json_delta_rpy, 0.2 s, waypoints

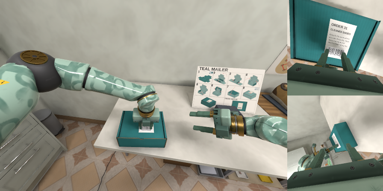R 432 -223 1032, 47 77 -44, -22 -37 -90, 70. L 459 -12 957, 10 0 -100, -1 -100 0, 40. Base. Head 0 38. Camera 149 -1 1395, 79 0 -62, 0 -100 0

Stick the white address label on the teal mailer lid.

{"right": {"position": {"x": 0.2, "y": 0.1, "z": 0.6}}, "left": {"position": {"x": 1.5, "y": 23.8, "z": 39.5}, "rotation": {"roll": -0.2, "pitch": 0.1, "yaw": 0.0}, "grip": 0.63}, "base": {"forward": 0.1, "left": 0.0, "turn_left": 0.0}, "head": {"pan": 0.1, "tilt": 0.1}}
